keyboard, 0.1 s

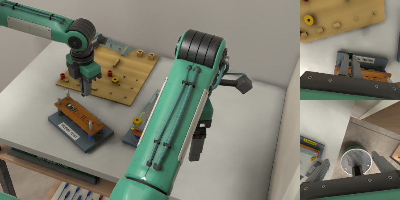R 108 617 565, 0 100 0, 15 0 -99, 110. L -164 835 934, 1 100 1, 71 0 -71, 8. Base. Camera 917, 3 68 73, 100 -5 0

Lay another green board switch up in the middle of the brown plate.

L> a1 r2 s7 e8 x1
